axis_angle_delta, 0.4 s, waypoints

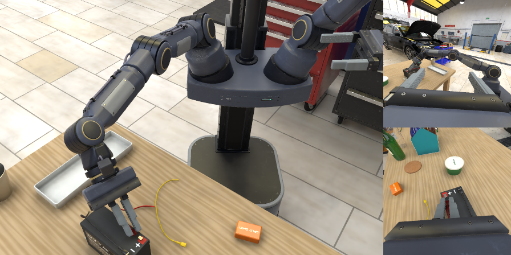R 787 -325 109, 58 47 -67, 63 -78 0, 9. L 453 121 353, -4 -100 -7, -100 4 0, 110. Camera 1191 -189 779, -74 -2 -68, -3 100 0

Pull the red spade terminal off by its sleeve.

right position: -4.8 -2.4 12.4; rotation: 0.04 0.12 -0.99 2.7; gripper: 0.0
left position: 0.0 0.0 0.0
